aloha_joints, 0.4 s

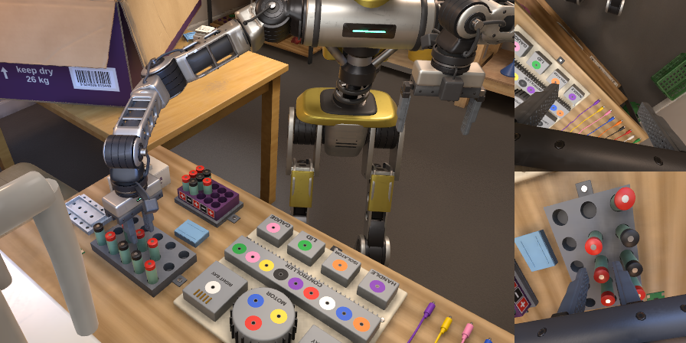R joints 49 57 -44 68 -112 91 -53, 477 -472 80, 0 1 -100, 82 -57 -1, 34. L joints 111 33 -89 105 111 -97 74, 392 99 322, 0 0 -100, 0 100 0, 110. Torso joints 419. Base. Camera 1165 -178 797, -79 -5 -62, -8 100 1
[1.941, 0.574, -1.554, 1.833, 1.929, -1.697, 1.286, 1.00, 0.854, 1.003, -0.765, 1.193, -1.960, 1.592, -0.932, 0.31, 0.419, 0.000, 0.000, 0.000]

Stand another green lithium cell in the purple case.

[1.940, 0.574, -1.554, 1.832, 1.929, -1.697, 1.286, 1.00, 0.836, 0.996, -0.773, 1.183, -1.971, 1.558, -0.934, 0.31, 0.419, 0.000, 0.000, 0.000]
